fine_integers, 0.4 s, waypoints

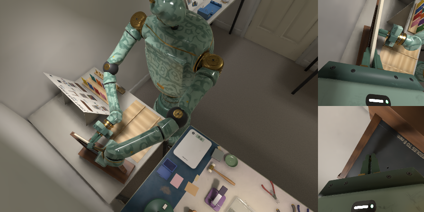R 678 -52 125, 99 5 -16, -16 67 -73, 5. L 670 98 275, 14 -58 -81, -97 -23 0, 8. Base. Camera 668 476 1156, -36 -34 -87, -68 73 0
67754,-5232,12537,-7561,15966,-5685,456,66952,9759,27461,20903,-16577,6895,758,0,0,0

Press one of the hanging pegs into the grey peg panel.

67712,-5176,12528,-7555,15966,-5691,2156,67098,9856,26271,20967,-16529,6859,0,-5,-3,-1
